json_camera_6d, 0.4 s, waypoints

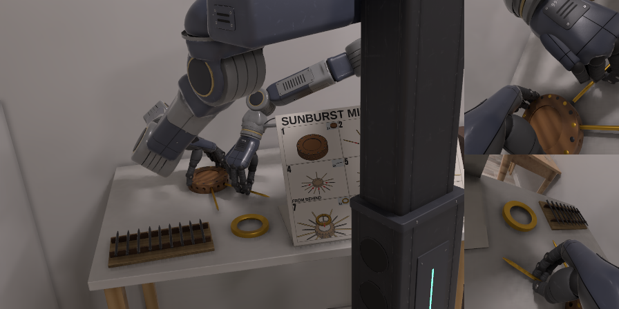R 39 92 1412, 9 91 40, -61 37 -70, 1, tips 14 38 125, 23 54 125, 7 54 125, -10 43 56, -22 42 51. L -70 57 1496, 10 91 41, -77 33 -55, 96, tips 15 17 120, 21 -112 122, 4 -111 124, -13 -105 122, -28 -101 104. Base. Camera 1479, -9 -91 -40
{"right": {"position": [0.039, 0.092, 1.412], "rotation": [0.785, 0.180, -0.593, -0.613, 0.366, -0.700], "gripper": 0.001, "thumb": [0.014, 0.038, 0.125], "index": [0.023, 0.054, 0.125], "middle": [0.007, 0.054, 0.125], "ring": [-0.010, 0.043, 0.056], "little": [-0.022, 0.042, 0.051]}, "left": {"position": [-0.070, 0.057, 1.496], "rotation": [0.634, 0.258, -0.729, -0.767, 0.328, -0.551], "gripper": 0.096, "thumb": [0.015, 0.017, 0.120], "index": [0.021, -0.112, 0.122], "middle": [0.004, -0.111, 0.124], "ring": [-0.013, -0.105, 0.122], "little": [-0.028, -0.101, 0.104]}, "base": [0.000, 0.000, 0.000]}

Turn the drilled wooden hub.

{"right": {"position": [0.034, 0.091, 1.419], "rotation": [0.787, 0.179, -0.590, -0.610, 0.367, -0.702], "gripper": 0.000, "thumb": [0.015, 0.050, 0.120], "index": [0.022, 0.049, 0.123], "middle": [0.006, 0.048, 0.122], "ring": [-0.010, 0.042, 0.056], "little": [-0.021, 0.041, 0.051]}, "left": {"position": [-0.070, 0.059, 1.497], "rotation": [0.631, 0.261, -0.730, -0.770, 0.324, -0.550], "gripper": 0.096, "thumb": [0.012, 0.006, 0.123], "index": [0.021, -0.097, 0.126], "middle": [0.005, -0.103, 0.125], "ring": [-0.012, -0.101, 0.123], "little": [-0.028, -0.101, 0.104]}, "base": [0.000, 0.000, 0.000]}
